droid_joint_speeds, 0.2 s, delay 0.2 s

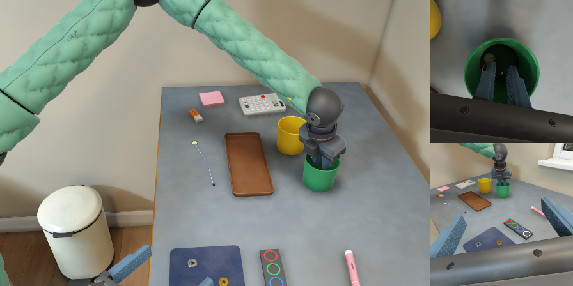R joints 44 25 -27 143 -128 67 9, 570 21 260, 49 86 -13, 86 -47 18, 110. L joints -44 136 25 94 -74 58 76, 851 502 68, 18 18 -97, 70 -71 0, 18. Torso joints 476. Camera 669 -288 759, -10 77 -63, 99 13 1

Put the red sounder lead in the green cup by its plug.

[0.01, 0.00, 0.00, -0.01, 0.00, 0.01, 0.00, 0.00, 0.28, -0.08, 0.15, 0.30, -0.45, 0.26, 0.36, 0.46, -0.005]
